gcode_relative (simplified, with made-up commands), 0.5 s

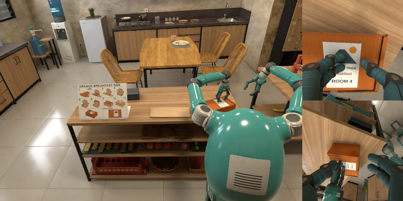R 624 -110 981, -12 50 -86, -81 -55 -21, 60, tips 0 -39 146, 12 38 147, -12 38 147. L 600 81 897, 6 -2 -100, 54 -84 5, 30, tips 0 25 145, 12 -23 146, -12 -22 146. Base. Camera -889 246 1813, 80 25 -54, 26 -96 -6

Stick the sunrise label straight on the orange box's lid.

T1 G91 G1 X0.0 Y0.0 Z0.0 A0.0 B0.0 C0.0 S60.3
T2 G91 G1 X4.3 Y27.9 Z1.5 A3.5 B2.3 C0.1 S30.4
